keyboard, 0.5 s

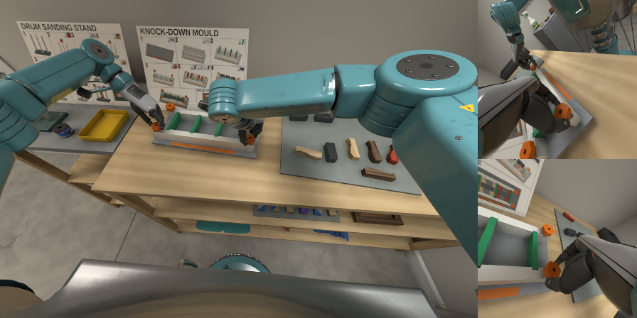R 38 393 353, 0 100 -1, 72 0 70, 18, tips 14 24 124, 15 68 125, 7 45 63. L -289 392 415, 1 100 0, -94 1 33, 18, tips 14 -23 124, 15 -68 125, 7 -45 63. Base. Camera 1290, 0 82 57, 100 0 0

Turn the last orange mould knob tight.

R> a2 w2 q42 z6 thumb -3 -13 2 index -1 12 2 L> a1 q40 j1 z6 thumb -1 14 2 index -2 -12 2
